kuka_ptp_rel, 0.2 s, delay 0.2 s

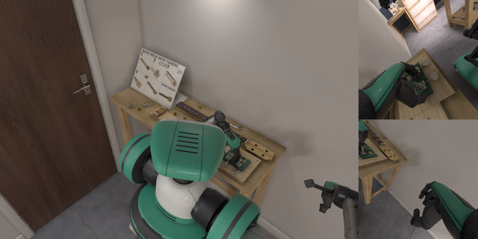R joints 39 130 -32 128 122 -38 -2, 391 -376 1068, 0 0 -100, 98 22 0, 18, tips 17 24 106, 17 70 108, 7 43 74, -10 41 66, -21 39 59. L joints 48 22 -30 92 72 -97 -50, 483 67 907, -4 0 -100, 5 100 0, 47, tips 15 -16 124, 24 -79 125, 6 -77 125, -10 -41 63, -22 -40 57. Torso joints 248. Base. Camera -319 -311 1890, 56 51 -65, 67 -74 0

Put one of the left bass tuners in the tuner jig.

R: PTP_REL {A1 -0.24, A2 -0.08, A3 0.09, A4 -0.05, A5 -0.11, A6 0.08, A7 0.10}
R: GRIP(18.0)
L: PTP_REL {A1 3.33, A2 1.48, A3 -1.76, A4 -0.06, A5 3.21, A6 0.20, A7 2.08}
L: GRIP(39.7)
L: SET_index({index_x 0.0, index_y 1.2, index_z -0.4})
L: SET_middle({middle_x 0.0, middle_y 1.2, middle_z -0.3})
